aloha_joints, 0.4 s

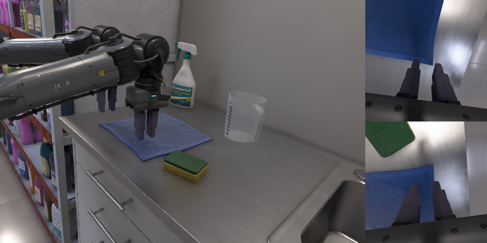R joints 25 -3 -10 84 5 -109 -92, 560 -168 979, 0 0 -100, -99 -12 0, 23. L joints 32 -3 -39 78 51 -113 84, 530 48 979, 0 0 -100, -99 -12 0, 23. Torso joints 547. Base. Camera 290 -687 1255, 55 75 -37, 82 -56 11
[0.556, -0.055, -0.683, 1.356, 0.887, -1.967, 1.468, 0.25, 0.443, -0.048, -0.170, 1.464, 0.093, -1.909, -1.600, 0.25, 0.547, 0.000, 0.000, 0.000]

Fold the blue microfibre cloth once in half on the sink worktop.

[0.559, -0.051, -0.688, 1.365, 0.884, -1.977, 1.476, 0.25, 0.445, -0.045, -0.176, 1.468, 0.107, -1.914, -1.610, 0.25, 0.516, 0.000, 0.000, 0.000]
